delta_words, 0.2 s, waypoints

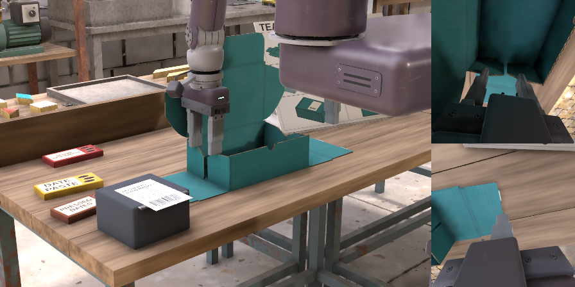R 274 427 1488, 1 100 0, 78 -1 62, 0. L -23 413 1252, -1 100 1, 63 2 -77, 52. Base. Camera 493, 0 31 95, 100 0 0

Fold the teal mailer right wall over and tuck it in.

R right 8 down 36 away 7 tipaway 1 tipright 1 L right 3 down 12 near 5 tipnear 1 tipright 1 open 1 B500500500
